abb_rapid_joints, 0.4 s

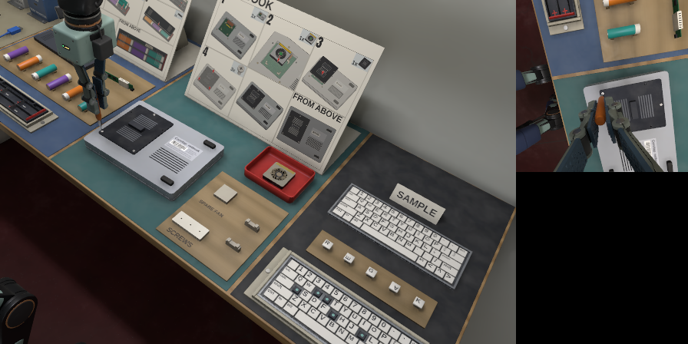R joints 10 29 23 114 -14 41 -74, 458 81 116, -3 3 -100, 99 10 -2, 11. Torso joints 371. Base. Camera 21 -596 739, 59 35 -73, 59 -80 9
MoveAbsJ [9.5,29.4,23.1,113.9,-14.3,40.8,-73.8], vmax, fine, tool0;
g_MoveTo 11.3;
Set_torso [371.2];
Set_base [0.0,0.0,0.0];

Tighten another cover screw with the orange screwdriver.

MoveAbsJ [18.0,33.4,35.6,112.0,-26.1,45.4,-118.2], vmax, fine, tool0;
g_MoveTo 6.0;
Set_base [-0.2,0.1,0.0];
